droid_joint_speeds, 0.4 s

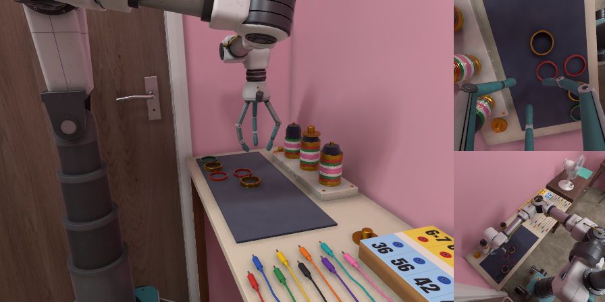R joints 80 15 -102 101 76 -78 -48, 504 74 90, 1 0 -100, -73 68 -1, 62, tips 0 -37 200, 32 18 199, -33 19 199. Torso joints 428. Base. Camera 170 -869 416, 23 92 -32, 97 -25 -4

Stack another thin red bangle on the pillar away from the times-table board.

[-0.13, 0.06, -0.12, 0.15, -0.20, 0.07, 0.11, 0.64, 0.000, 0.000, 0.000, 0.000, 0.000, 0.000, 0.000, 0.000, 0.000, 0.000, 0.000, 0.000, 0.000]
